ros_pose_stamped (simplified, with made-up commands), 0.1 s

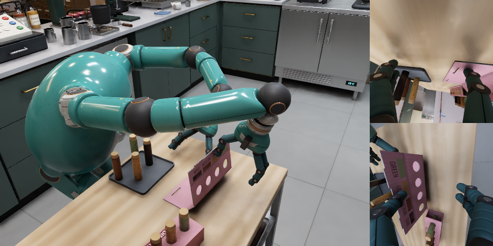R 577 -366 966, -29 17 -94, 82 -46 -33, 99, tips 0 -59 146, 12 58 147, -12 58 147. L 428 -203 865, -44 -50 -75, 82 -56 -11, 126, tips 0 75 145, 12 -74 147, -12 -74 147. Base. Camera 540 -1023 1491, -13 85 -52, 99 13 -3
right_pose: {position: {x: 0.5772, y: -0.3663, z: 0.9662}, orientation: {x: -0.850, y: -0.499, z: 0.083, w: 0.148}}
right_gripper: {position: 0.0994}
right_thumb: {thumb_x: 0.0000, thumb_y: -0.0588, thumb_z: 0.1457}
right_index: {index_x: 0.0115, index_y: 0.0577, index_z: 0.1466}
right_middle: {middle_x: -0.0115, middle_y: 0.0576, middle_z: 0.1466}
left_pose: {position: {x: 0.4281, y: -0.2029, z: 0.8653}, orientation: {x: 0.816, y: 0.455, z: -0.336, w: 0.119}}
left_gripper: {position: 0.1261}
left_thumb: {thumb_x: 0.0000, thumb_y: 0.0751, thumb_z: 0.1455}
left_index: {index_x: 0.0115, index_y: -0.0740, index_z: 0.1466}
left_middle: {middle_x: -0.0115, middle_y: -0.0740, middle_z: 0.1466}
base: {forward: 0.0000, left: 0.0000, turn_left: 0.000}

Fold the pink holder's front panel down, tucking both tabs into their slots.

right_pose: {position: {x: 0.5477, y: -0.3503, z: 0.9498}, orientation: {x: -0.838, y: -0.491, z: 0.120, w: 0.206}}
right_gripper: {position: 0.0996}
right_thumb: {thumb_x: 0.0000, thumb_y: -0.0589, thumb_z: 0.1460}
right_index: {index_x: 0.0115, index_y: 0.0585, index_z: 0.1465}
right_middle: {middle_x: -0.0115, middle_y: 0.0585, middle_z: 0.1464}
left_pose: {position: {x: 0.4269, y: -0.2008, z: 0.8521}, orientation: {x: 0.810, y: 0.465, z: -0.345, w: 0.088}}
left_thumb: {thumb_x: 0.0000, thumb_y: 0.0718, thumb_z: 0.1468}
base: {forward: 0.0002, left: -0.0001, turn_left: 0.000}
